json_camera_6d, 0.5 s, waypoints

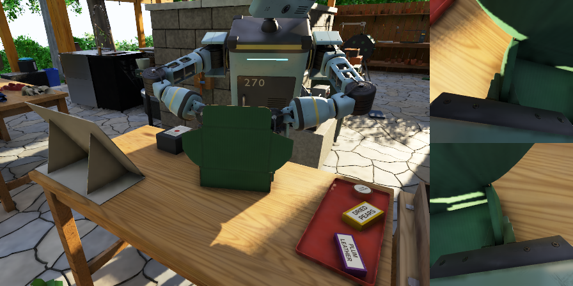R -38 108 936, -6 100 -2, -99 -6 16, 9. L 189 123 903, -7 100 -3, -99 -6 15, 9. Base. Camera 511, -1 -91 -42
{"right": {"position": [-0.038, 0.108, 0.936], "rotation": [-0.155, -0.027, -0.988, -0.986, -0.061, 0.156], "gripper": 0.009}, "left": {"position": [0.189, 0.123, 0.903], "rotation": [-0.152, -0.036, -0.988, -0.986, -0.061, 0.154], "gripper": 0.009}, "base": [0.000, 0.000, 0.000]}

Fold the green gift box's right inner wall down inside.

{"right": {"position": [-0.035, 0.127, 0.944], "rotation": [-0.146, -0.047, -0.988, -0.988, -0.051, 0.149], "gripper": 0.007}, "left": {"position": [0.189, 0.130, 0.906], "rotation": [-0.151, -0.043, -0.988, -0.986, -0.065, 0.153], "gripper": 0.007}, "base": [0.000, 0.000, 0.000]}
